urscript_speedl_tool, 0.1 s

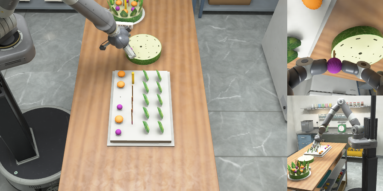R -48 1152 1150, 40 89 22, -41 -4 91, 21, tips 0 -24 158, 30 95 176, 0 20 160, -30 95 176. Base. Camera 1293, 1 80 60, 100 -1 0

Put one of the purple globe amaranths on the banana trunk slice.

speedl(in_tool([-0.074, 0.138, 0.075, 0.08, -0.02, 0.20]), a=5)
rq_move(246)
set_thumb([0.000, 0.000, 0.000])
set_index([0.000, 0.000, 0.000])
set_middle([0.000, 0.000, 0.000])
set_ring([0.000, 0.000, 0.000])
set_base([0.000, 0.000, 0.00])
